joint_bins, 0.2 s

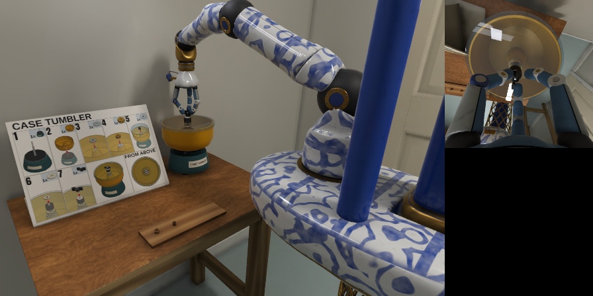R joints -9 57 -27 54 23 73 94, 673 -27 235, 0 -1 -100, -29 -96 1, 23, tips 0 -20 147, 17 10 146, -18 8 147. Torso joints 573. Base. Camera -223 613 510, 68 -63 -36, -67 -74 3

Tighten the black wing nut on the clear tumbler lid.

136 126 145 119 113 134 47 41 128 128 128 128 128 128 128 129 128 128 128 128 128
